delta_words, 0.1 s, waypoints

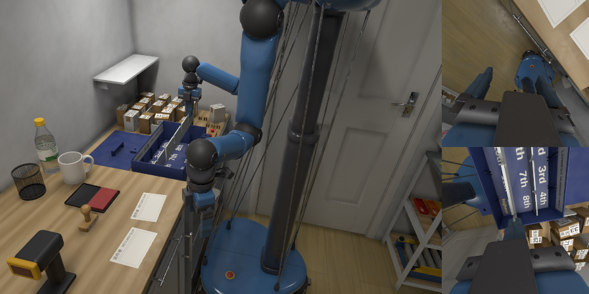R -105 629 1268, -2 100 -5, -97 -1 23, 3. L -20 639 624, 0 100 0, -38 0 93, 94. Base. Camera 1639, 3 53 85, 100 -6 0

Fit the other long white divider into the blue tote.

R left 7 down 10 near 14 tipaway 0 close 3 L right 1 B500500500
